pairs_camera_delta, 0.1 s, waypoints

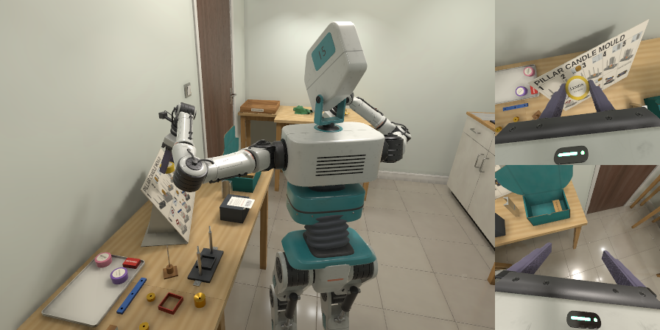R 349 -160 1571, -44 60 67, 62 -34 71, 128. L -324 5 1209, -40 75 53, 28 -45 85, 55. Base. Camera 810, -1 -91 -42

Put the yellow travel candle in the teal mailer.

R: position x=+1 y=+0 z=+0 rotation rx=+0.6 ry=+0.0 rz=-0.2 | L: position x=+59 y=+13 z=+70 rotation rx=+0.4 ry=+2.8 rz=+0.2 grip=-8
